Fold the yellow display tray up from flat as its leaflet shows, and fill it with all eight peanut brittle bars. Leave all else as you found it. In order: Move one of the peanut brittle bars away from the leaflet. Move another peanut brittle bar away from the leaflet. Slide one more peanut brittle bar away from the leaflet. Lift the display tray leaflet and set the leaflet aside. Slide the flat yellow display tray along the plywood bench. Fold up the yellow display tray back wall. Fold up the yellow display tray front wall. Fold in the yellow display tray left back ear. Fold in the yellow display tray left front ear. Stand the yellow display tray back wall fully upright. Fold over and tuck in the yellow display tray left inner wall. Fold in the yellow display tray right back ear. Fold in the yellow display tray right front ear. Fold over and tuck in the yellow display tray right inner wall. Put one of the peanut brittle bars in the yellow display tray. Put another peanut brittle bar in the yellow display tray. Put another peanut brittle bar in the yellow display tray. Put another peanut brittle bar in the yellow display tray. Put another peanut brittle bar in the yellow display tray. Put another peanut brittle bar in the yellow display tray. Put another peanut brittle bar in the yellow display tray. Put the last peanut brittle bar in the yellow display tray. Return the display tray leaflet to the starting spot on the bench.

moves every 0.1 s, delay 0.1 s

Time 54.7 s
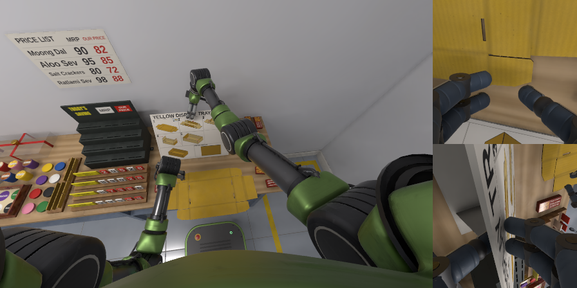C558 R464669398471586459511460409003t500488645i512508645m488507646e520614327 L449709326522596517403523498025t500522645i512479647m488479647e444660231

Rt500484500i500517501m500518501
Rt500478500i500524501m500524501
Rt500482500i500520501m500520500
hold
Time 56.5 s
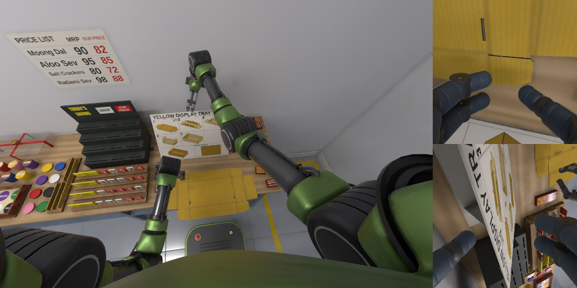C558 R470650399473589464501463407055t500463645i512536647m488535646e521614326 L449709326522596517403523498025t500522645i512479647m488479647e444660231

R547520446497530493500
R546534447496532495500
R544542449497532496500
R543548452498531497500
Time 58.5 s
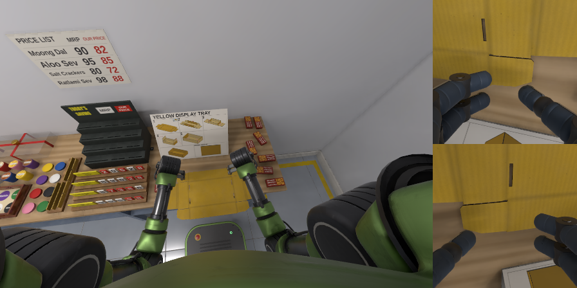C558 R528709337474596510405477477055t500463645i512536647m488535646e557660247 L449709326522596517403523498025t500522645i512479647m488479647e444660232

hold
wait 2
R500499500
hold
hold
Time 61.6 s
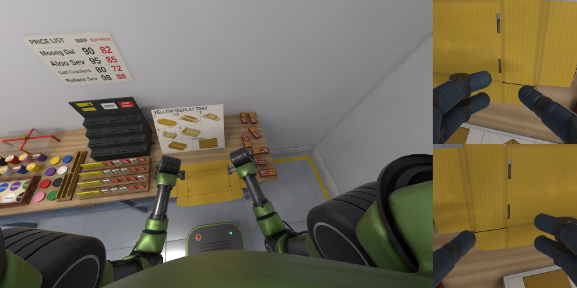C558 R529709335474596509405477477055t500463645i512536647m488535646e558660244 L449709325522596516403523497025t500522645i512479647m488479647e445660229

hold
hold
hold
hold
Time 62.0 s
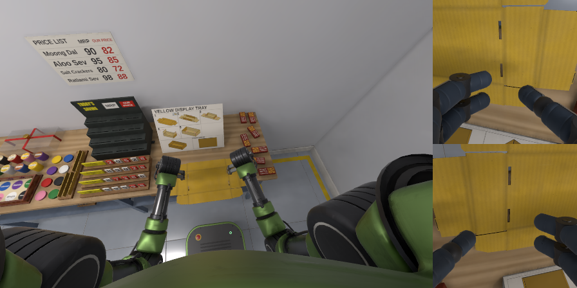C558 R528709337474596510405477477055t500463645i512536647m488535646e557660248 L449709327522596517403523498025t500522645i512479647m488479647e444660233

hold
hold
hold
R492503508497489501500 L508506490500499500500
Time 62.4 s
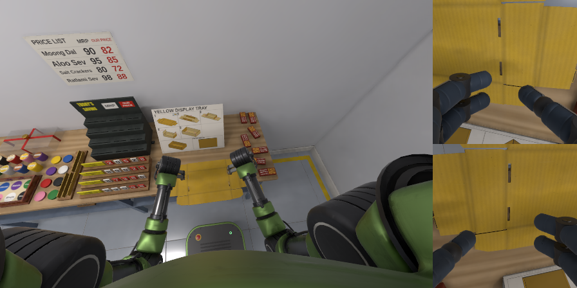C558 R528709336474596510405477477055t500463645i512536647m488535646e557660246 L449709326522596517403523498025t500522645i512479647m488479647e444660232

R482507520494478502500 L516513483499498499500
R474509529491469502500 L524521474499497498500
R471510532490465502500 L528524470499496498500
R470510532490464503500 L530526466499496498500
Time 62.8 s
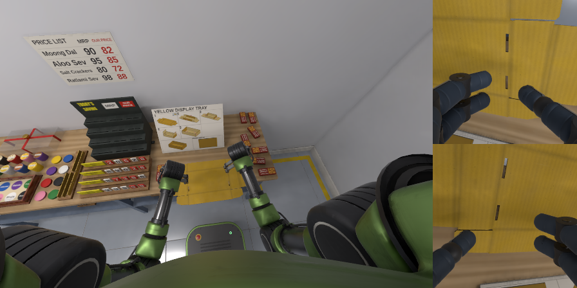C558 R524711342472596499412474461055t500463645i512536647m488535646e554660255 L453712322522596517403523496025t500522645i512479647m488479647e443660229

R470510532490463503500 L531526465499496498500
R470510531490463503500 L531526464498496497500
R470510532490463503500 L530526465498496497500
R470510532490463503500 L526526471
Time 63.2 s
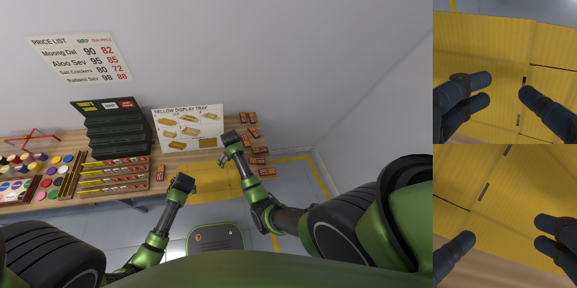C558 R514714352475594475436465432055t500463645i512536647m488535646e547658272 L463721311523596517404525491025t500522645i512479647m488479647e438658222

R470511531491464504500 L520526477499498498500
R473516526491466506500 L512523486
R477521520492468508500 L506519492
R483525514492471509500 L502516496
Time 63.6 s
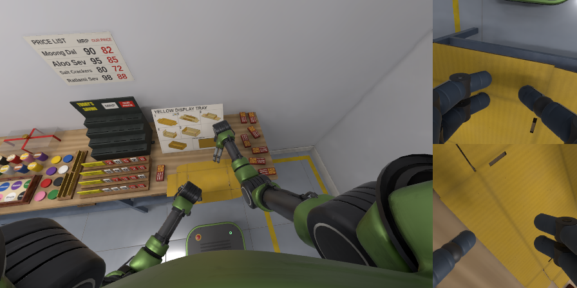C558 R503720362487588454475452416055t500463645i512536647m488535646e539651292 L471731302525595516405527487025t500522645i512479647m488479647e435658220

R488526509493476510500 L501514498
R493519504496484507500 L501512499
R497510501 L501511500500499500500
L501508500
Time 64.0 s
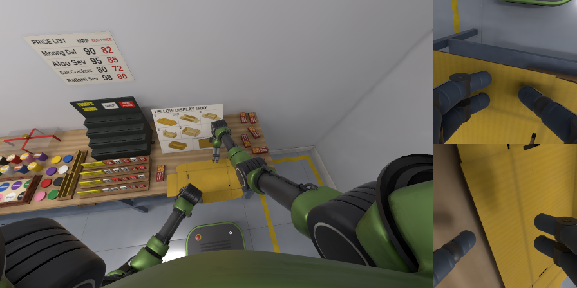C558 R499727365492583444500444417055t500463645i512536647m488535646e534642306 L471735302525595516405527487025t500522645i512479647m488479647e435658220

R500500499500500501500
L500501499
hold
hold
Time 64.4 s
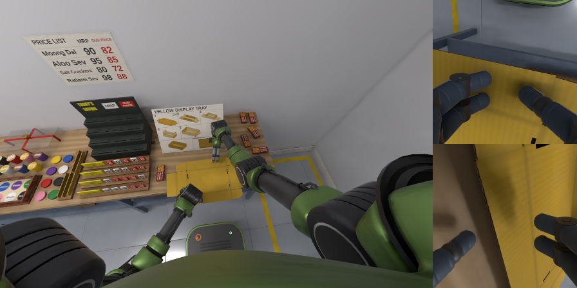C558 R499728366492582444503444417055t500463645i512536647m488535646e533641307 L471737302525595516405527486025t500522645i512479647m488479647e435658221

hold
Lt500501501
R501499499
hold
hold
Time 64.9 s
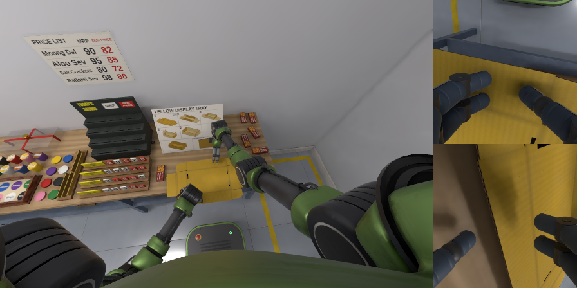C558 R499728366491582444503444417055t500463645i512536647m488535646e534641307 L471737302525595516405527486026t500522646i512479647m488479647e435658221

R502503489498499500500
R502506479497499499500 L501498499
R503506470497499499500 L502492500499501499500
R504504469 L504484502499501498500
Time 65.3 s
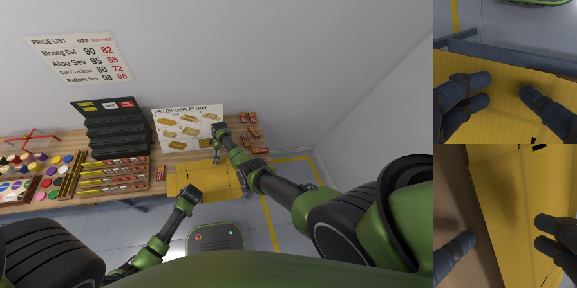C558 R499729362492581442503442418055t500463645i512536647m488535646e534642305 L471737302525595516405527486026t500522646i512479647m488479647e435658221

R503501477 L508479509499501496500t500500499
R502500487 L512479518498501493500
R501499495 L519481533497502489500
L525483546497502485500
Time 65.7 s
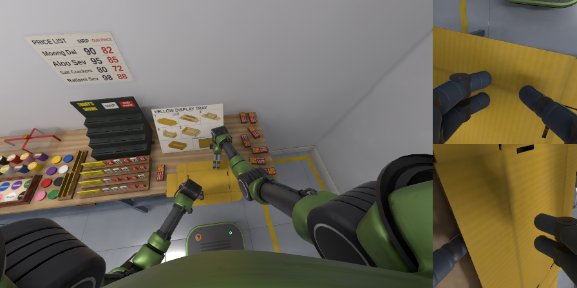C558 R500730355493581442503442419055t500463645i512536647m488535646e536647298 L474731306531594514406533487026t500522645i512479647m488479647e437658223

L529483556497503482500
L530484558497503482500
L524494550498502485500
L517506538499501489500
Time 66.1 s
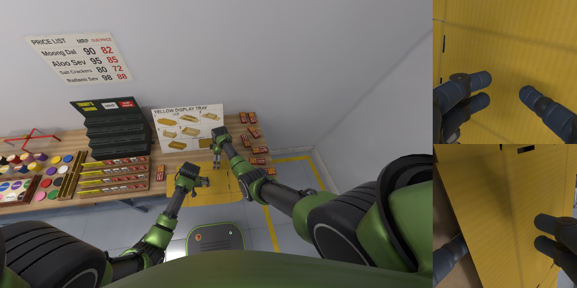C558 R500730355493581441503441419055t500463645i512536647m488535646e536647297 L484726324549587509414550488026t500522645i512479647m488479647e444660236

L509516522
L504521510500500497500
L501522503
L500522500
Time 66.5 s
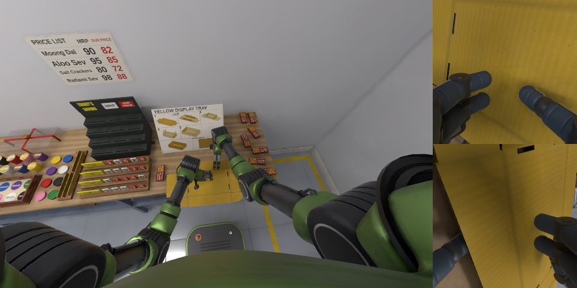C558 R500730355493581441503441419055t500463645i512536647m488535646e536648297 L487731331555583508418556488026t500522645i512479647m488479647e447660246

L500516499t500501501
hold
L502507499t500508504
Rt500505499 Lt500511505
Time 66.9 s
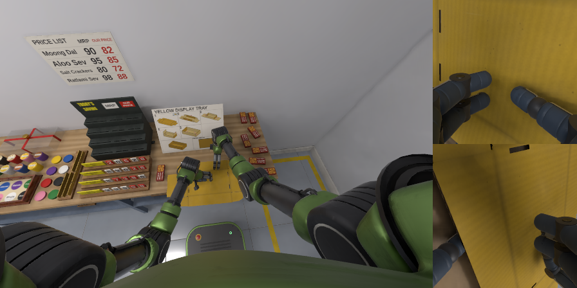C558 R500730355493580441503441419059t500460646i512536647m488535646e536647298 L487734332555583509418556488018t500514642i512479647m488479647e447660248

Lt500514505
Rt500506499 Lt500516506
Lt500517506
R502494495502501501500t500506499 Lt500519506
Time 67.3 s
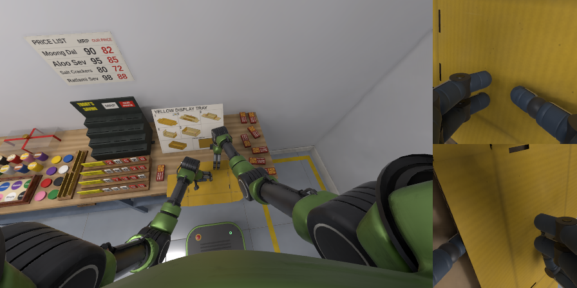C558 R500730355493580441503441419058t500460645i512536647m488535646e536647298 L487734332555583509418556488018t500514643i512479647m488479647e447660248

R504488488504502502500t500507499 Lt500520506
R506483481507502502500 Lt500521506
R507481476509502502500 Lt500522505
R507483472510501502500t500508499 Lt500523505
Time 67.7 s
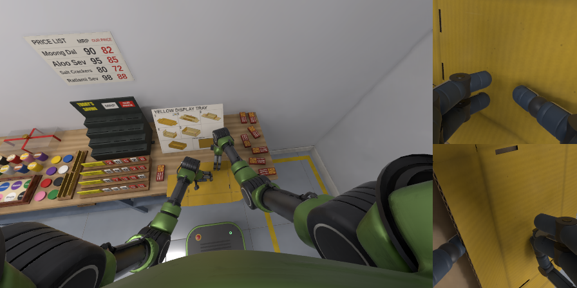C558 R501726352490583445502445416058t500460645i512536647m488535646e539651291 L487734332555583508418556488020t500516644i512479647m488479647e447660248

R506487469510500503500 Lt500524505
R505493468509499503500t500510499 Lt500525505
R505499467509499502500 Lt500526504
R505504469509499502500 Lt500527504
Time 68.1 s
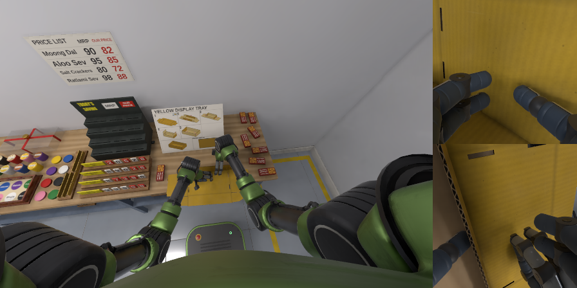C558 R502723343487589455504456410058t500460645i512536647m488535646e545657276 L487734332555583508418556488021t500517645i512479647m488479647e447660249

R505508470509499502500t500511499 Lt500527504
R504508477 Lt500528504
Rt500511499 Lt500528504
R502503492501500500500t500510499 Lt500529504
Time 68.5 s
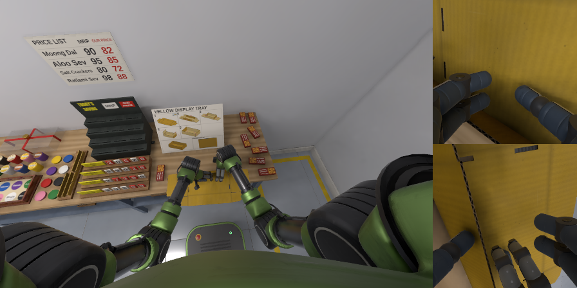C558 R503725336486592464506465407056t500463645i512536647m488535646e550660263 L487734333555583508418556488022t500519645i512479647m488479647e447660249

Lt500529503
Rt500508500 Lt500530503
Rt500507500 Lt500531503
R501497495501499500500t500506500
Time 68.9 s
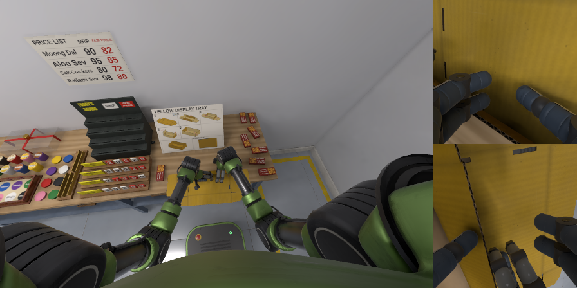C558 R503725335485593466506466406053t500466646i512536647m488535646e551660261 L487734333556583508418556488023t500519645i512479647m488479647e447660249

R502484491507496501500 Lt500531503
R503476482515495502500t500504499 Lt500532503
R505480465525497502500
R507490451531500502500t500499500 Lt500533503
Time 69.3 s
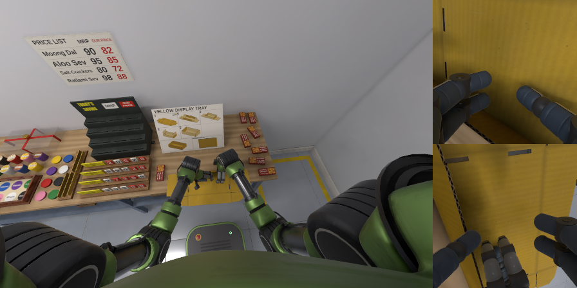C558 R504720332485596475510477403050t500469645i512536647m488535646e553660255 L487733333556583508418556488023t500520645i512479647m488479647e447660249

R508500445532502503500t500495500
R508507445531503503500t500494500
R506513449528503503500
R505518455525503503500
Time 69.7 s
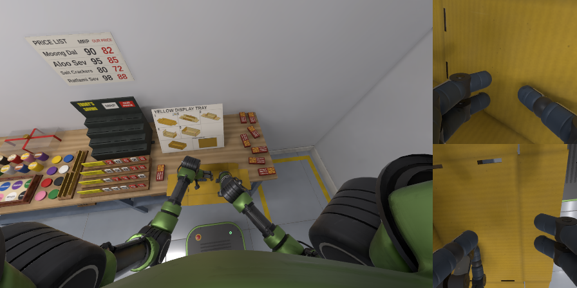C558 R507720316483598511507512401054t500465645i512536647m488535646e573656233 L487733334556583509418556489024t500521645i512479647m488479647e447660250

R503520461523502503500
R503525468522502503500
R501534479520502504500
R499537492516502503500
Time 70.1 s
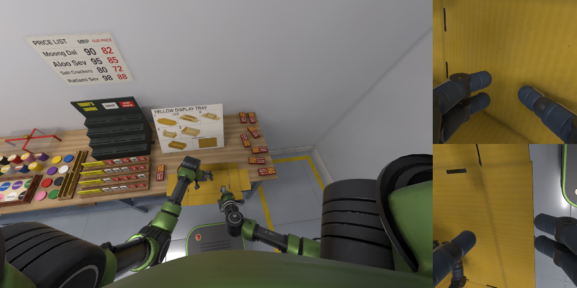C558 R508728303482591537503538408055t500463645i512536647m488535646e593650239 L487733333556583508418556488025t500521645i512479647m488479647e447660250

R496529510511502503500
R495513521505501501500
R496495523499500500500
R497481521496499499500
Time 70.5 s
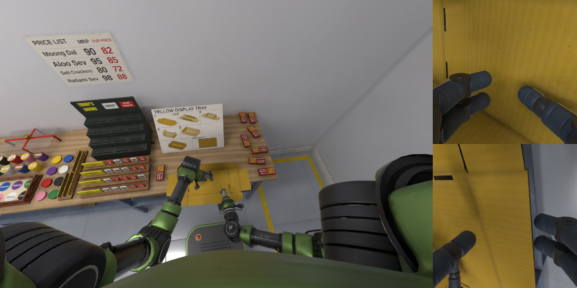C558 R508736306480585548500549413056t500463645i512536647m488536646e591652246 L487733333556583508418556488024t500521645i512479647m488479647e447660250

R497472520494499499500
R496470523493499500500
R495471527492499500500m500491500 Lt500530503
R494477532493499500500i500495500m500488500
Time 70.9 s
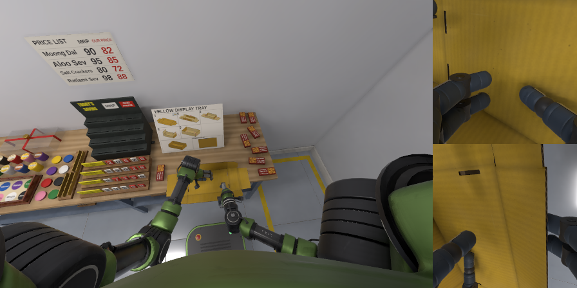C558 R508728312481589541502542409062t500463645i512540647m488544647e589652238 L487733334555583509418556489026t500523645i512479647m488479647e447660250

R493485537493499500500i500493500m500487500 Lt500529503
R493494539493499500500i500492499m500486499 Lt500528503
R494502540493499500500i500491499m500486499
R495507535495499500500m500487499
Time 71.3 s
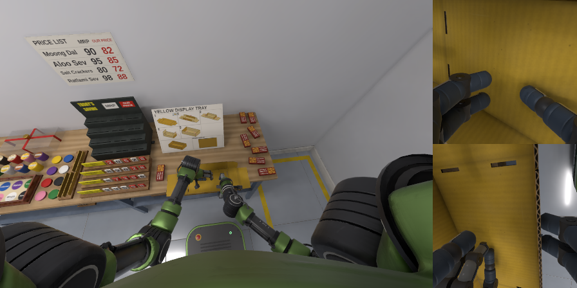C558 R506724322481593533503534406058t500463645i512539646m488539647e580654232 L487733334555583509418556489026t500523645i512479647m488479647e447660250

R496507524497499500500i500493500m500489499 Lt500527503
R498500511498499500500
R499487501497499500500i500492500m500492499
R499475495495499499500m500494499 Lt500527504
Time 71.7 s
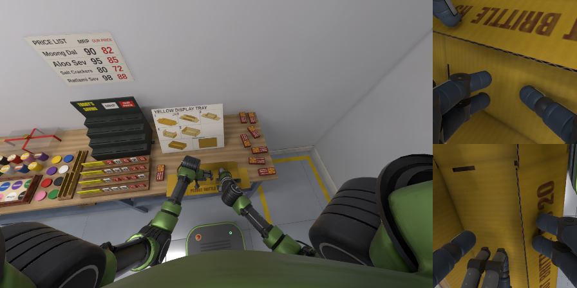C558 R506725329480594528505529404054t500463645i512537647m488532646e572656234 L487733334555583509418556489026t500523645i512479647m488479647e447660250

R499468491493499499500m500496499 Lt500526504
R499470490493498499500m500498499
R499480492i500497499m500504500
R499490495497499500500i500503500m500507501
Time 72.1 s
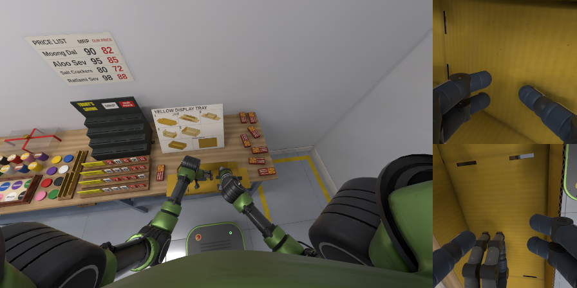C558 R506716326481596521506522403049t500463645i512531647m488528645e573656232 L487733334555583509418556489025t500522646i512479647m488479647e447660250

Ri500505500 Lt500527503
Rm500504501
Ri500503500
hold
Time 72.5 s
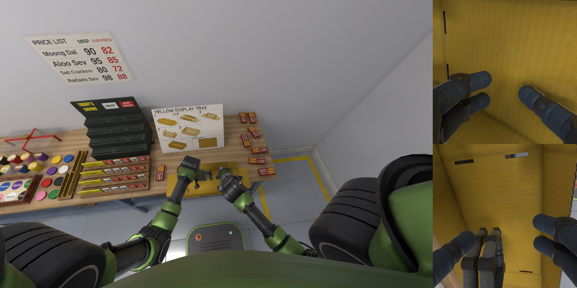C558 R506714325481596519506521402055t500463645i512535646m488535647e573655232 L487733334555583509418556489025t500522646i512479647m488479647e447660250

hold
R499500501
R498501502
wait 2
Lt500528503
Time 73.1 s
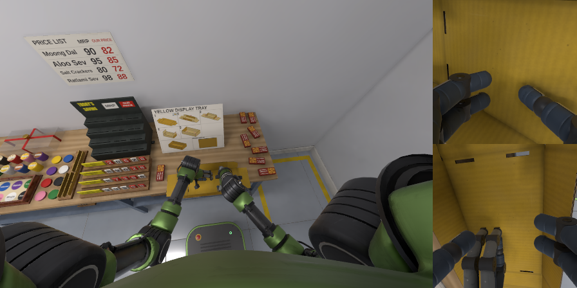C558 R505715325481596519507521402055t500463645i512536646m488535647e573656232 L487733334555583509418556489025t500522646i512479647m488479647e447660250

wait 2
Rt500497501i500502501m500502500
Rt500483501i500516501m500517501
Rt500461497i500535498m500540497
Rt500445486i500551489m500552489
Rt500452481i500548483m500546483 Lt500528502
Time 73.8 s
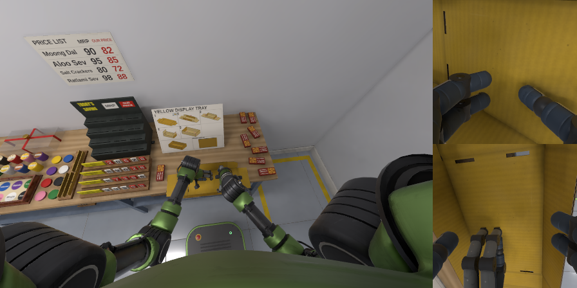C558 R505715325481596519507521402107t500437646i512560647m488562647e573656232 L487733334555583509418556489025t500522646i512479647m488479647e447660250

Rm500530484
Rt500488491i500517489m500516489
hold
Rt500498498 Lt500528503
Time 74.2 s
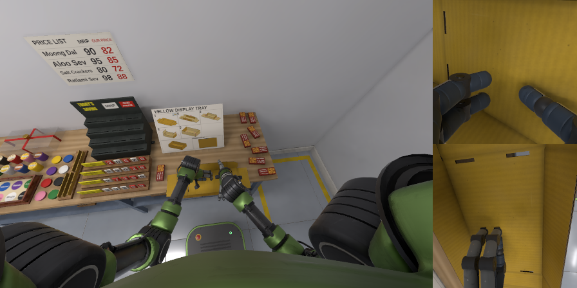C558 R505715325481596519507521402126t500398628i512600631m488601630e573656232 L487733334555583509418556489025t500522645i512479647m488479647e447660250

R500503500500500499500t500507505i500493504m500493504
R502511500500499497500t500513509i500487508m500487508
R503519500500499496500i500488507m500488508
R503525498499499496500t500504502i500499500m500498501
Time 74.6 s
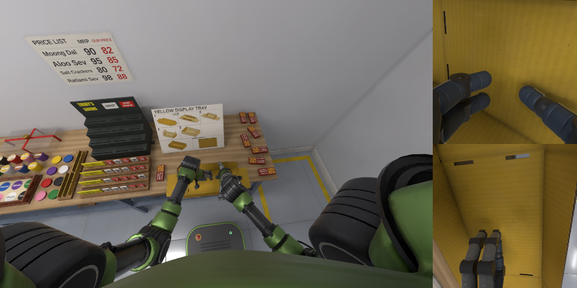C558 R506717325482597519507521402126t500407634i512593635m488593635e573656232 L487733334555583509418556489026t500522645i512479647m488479647e447660250

R502525499498499498500t500502502i500497502m500497502
R500519502t500506504i500494504m500493504
R498512511t500514508i500487507m500487507
R496505523499500500500t500501500i500499500m500499500
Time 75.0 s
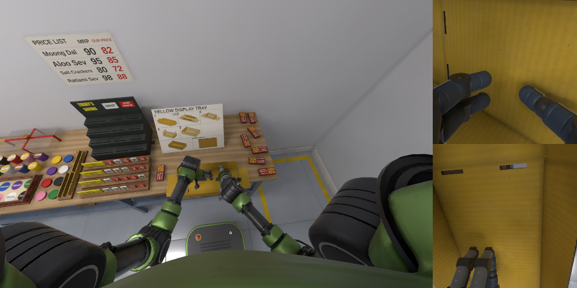C558 R507724325484597517509519402126t500413638i512587638m488587638e572656234 L487733334555583509418556489026t500522645i512479647m488479647e447660250

R495501533498500499500t500496497i500503498
R495499540497500499500t500493496m500505497
R496501540496499499500i500502499m500502499 Lt500527504
R497503531495499499500i500499501
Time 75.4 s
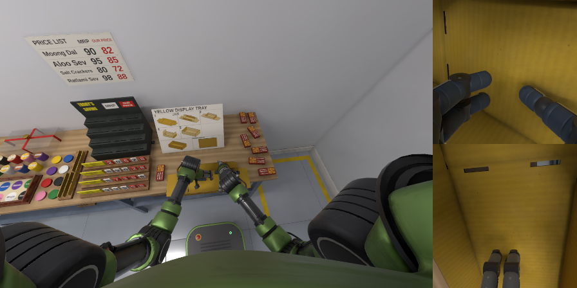C558 R505725336485598514509516402126t500412637i512590636m488590636e565658239 L487733334555583509418556489026t500522645i512479647m488479647e447660250

R498506520493499499500m500499501
R499511510489498499500m500497502 Lt500527503
R499514504487498499500i500495503
R500512499i500494504m500495503
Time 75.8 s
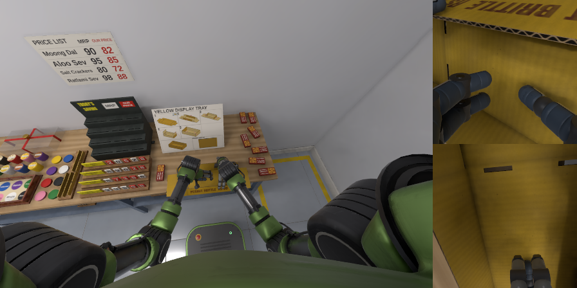C558 R505727342486599505511506401126t500411636i512592635m488591636e558660247 L487733334555583509418556489025t500522646i512479647m488479647e447660250

R500508493i500493504
R502504485i500492505m500494504
R503501479
R503499477i500493504
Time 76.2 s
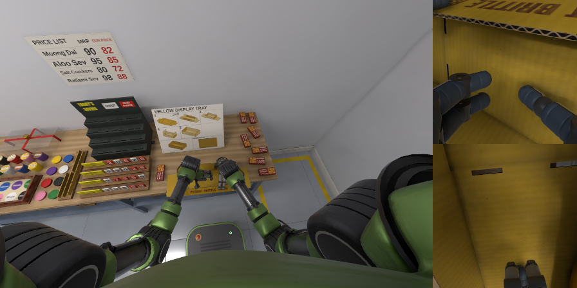C558 R505729340486599498511500401126t500411636i512590637m488589637e557660249 L487733334555583509418556489025t500522646i512479647m488479647e447660250

R503499479m500497502 Lt500528503
hold
Rt500503502i500498501m500499500
Rm500501499
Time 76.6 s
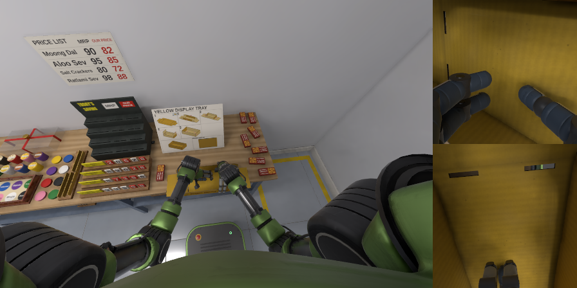C558 R506729334486599499512501401126t500409635i512585639m488585640e560660245 L487733334555583509418556489025t500522646i512479647m488479647e447660250

Ri500499500
Rt500504503i500500501m500502499
Ri500501500m500502499
Rt500504503 L499506494t500534501i500495500m500495500
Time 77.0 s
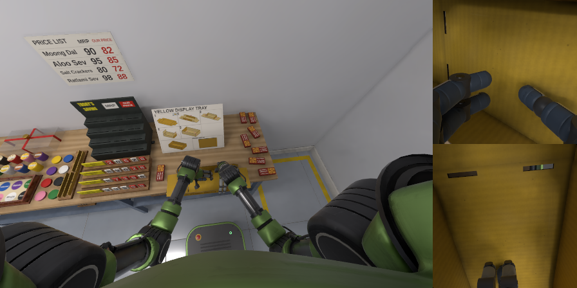C558 R506729333486599499512501401126t500409636i512587639m488587639e561659244 L487733334555583509418556489025t500522646i512479647m488479647e447660250

Rt500505503i500499500 L499493493499501500500t500544498i500486500m500486500
L498477491t500546497i500486500m500486500
Ri500499500 L495463491499502500500t500540496
R500501497 L489456496499502499500
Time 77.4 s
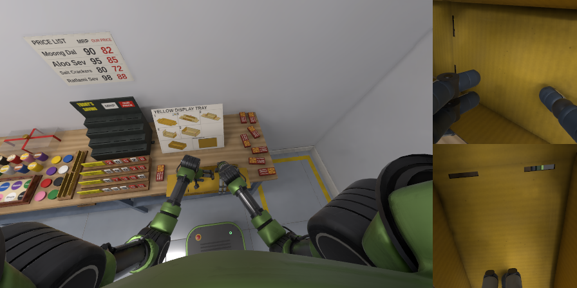C558 R506728333486599499512501401126t500411637i512588638m488588638e560659243 L487728332555583508418556489067t500552646i512467647m488467647e447660248

L477457507499501498500t500493501
L464465515499500497500t500476503
L453474523499499496500t500474502
L448481527499499495500t500483500
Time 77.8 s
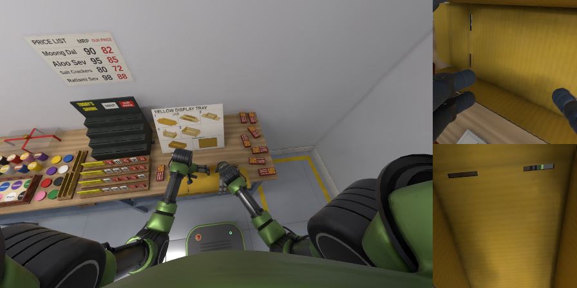C558 R506728333486599499511501401126t500411637i512588638m488588638e561659243 L481716334557582507419557489073t500555645i512465647m488464647e446660247

L445487530499498496500
L444493529499497497500
Rt500503501 L445501529500496499500
L450512527500496500500t500499500
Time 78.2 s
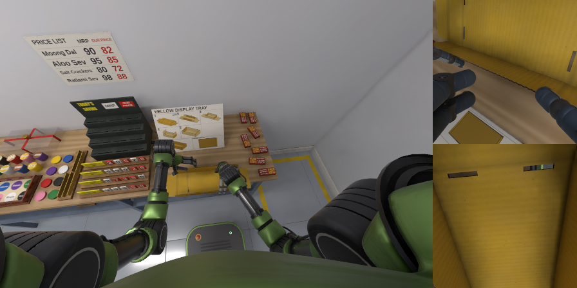C558 R506728333486599499512501401126t500411637i512588638m488588638e561659243 L461711344561579507422562486056t500538645i512465647m488464647e445659255

L465526520
L480536509
Rt500500499 L494535493499499501500
Rt500501501i500498502m500497502 L502527480498499500500
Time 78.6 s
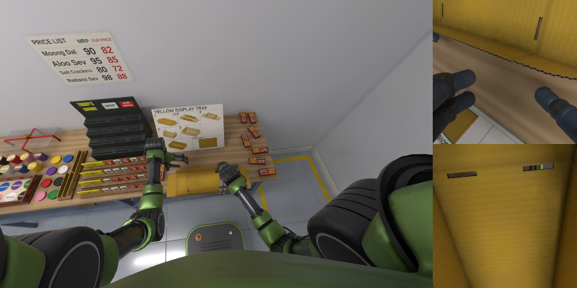C558 R506729332486599499512501401126t500412637i512588638m488588638e561659243 L450720350561579508423562484055t500537645i512464647m488464647e442657263

Rt500504503i500495503m500494503 L508515468496498500500
Rt500510505i500492504m500491504 L514507464495497500500
Rt500512506i500491504m500492504 L522502465493496500500
Rt500506503i500495502m500496502 L530501472493495499500
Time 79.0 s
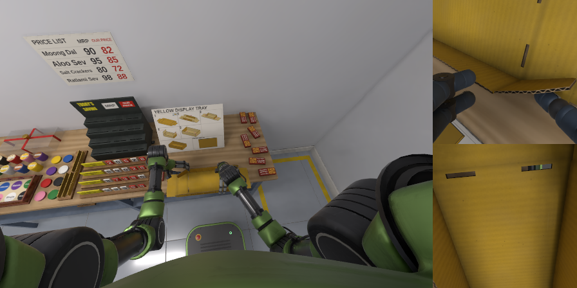C558 R506729332486599499512500401126t500416639i512584640m488583640e561659243 L453725341561579506423561479055t500537645i512464647m488464647e443659257

Rt500500501i500499501m500499501 L536500484493495499500
Rt500498499i500502499 L540501496494494499500
Rt500498499i500503499m500501500 L540501508495494499500t500498500
Rt500498499 L536500518497494499500
